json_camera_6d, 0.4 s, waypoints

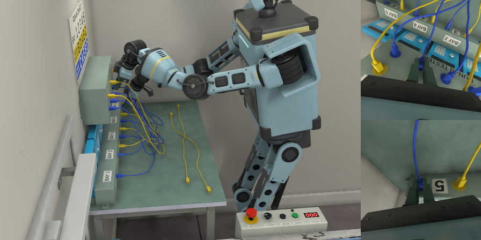R -282 -74 2205, -46 72 52, 9 62 -78, 11. L -275 -148 1846, -46 66 60, 9 71 -70, 11. Base. Camera 982, -2 -89 -46
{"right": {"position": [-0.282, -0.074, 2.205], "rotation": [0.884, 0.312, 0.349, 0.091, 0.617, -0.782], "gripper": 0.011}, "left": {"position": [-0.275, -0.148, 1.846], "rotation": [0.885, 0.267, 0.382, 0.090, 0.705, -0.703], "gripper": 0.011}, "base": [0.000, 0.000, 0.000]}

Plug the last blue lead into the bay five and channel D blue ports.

{"right": {"position": [-0.283, -0.073, 2.205], "rotation": [0.885, 0.312, 0.347, 0.087, 0.621, -0.779], "gripper": 0.026}, "left": {"position": [-0.276, -0.147, 1.846], "rotation": [0.880, 0.272, 0.389, 0.087, 0.714, -0.695], "gripper": 0.026}, "base": [-0.001, 0.000, 0.000]}
